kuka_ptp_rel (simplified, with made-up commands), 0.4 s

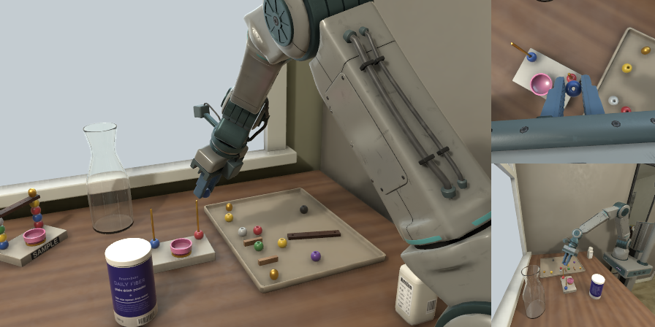R joints -28 35 -27 97 54 33 113, 679 141 144, 43 27 -86, 56 -83 1, 20. Torso joints 488. Base. Camera -185 346 541, 88 -30 -36, -33 -94 -2

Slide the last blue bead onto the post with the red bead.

PTP_REL {A1 -0.14, A2 -0.10, A3 0.23, A4 0.10, A5 -0.16, A6 0.15, A7 -0.12}
GRIP(16.2)
